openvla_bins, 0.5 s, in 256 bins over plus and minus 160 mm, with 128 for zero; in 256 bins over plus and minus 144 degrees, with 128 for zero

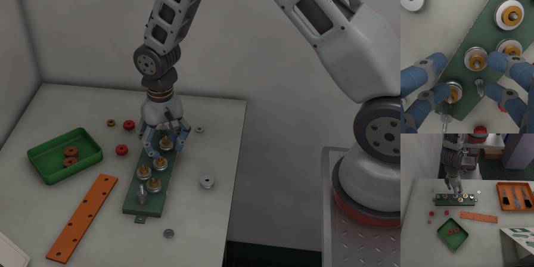R -85 27 1285, 1 75 66, -90 30 -31, 40, tips 19 -28 147, 18 28 147, -18 27 146, -18 -27 147. Base. Camera 972, -2 -74 -67

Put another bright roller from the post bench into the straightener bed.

188 167 139 128 130 130 79 128 128 128 128 128 128 128 128 128 128 128 128 128 128 128
